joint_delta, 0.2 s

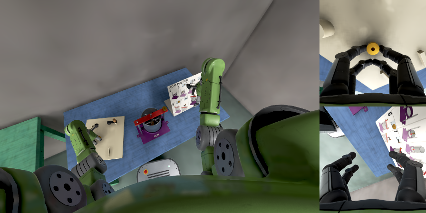R joints 20 -25 88 52 115 153 109, 446 -329 298, 0 0 -100, 97 -22 0, 76, tips 18 -46 146, 18 46 146, -18 46 146, -18 -46 147. L joints 32 -11 51 37 28 -92 40, 415 409 27, 0 0 -100, -71 -70 0, 22, tips 18 19 146, 18 -19 146, -18 -6 141, -18 6 142. Torso joints 806. Base. Camera 99 -14 896, 50 -11 -86, -21 -98 0

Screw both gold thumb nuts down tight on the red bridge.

R496497504496504495478486t500509500i500491500m500491500r500508500 L501490515506506486505485t500484494i500520492m500506497r500495498 B500500500
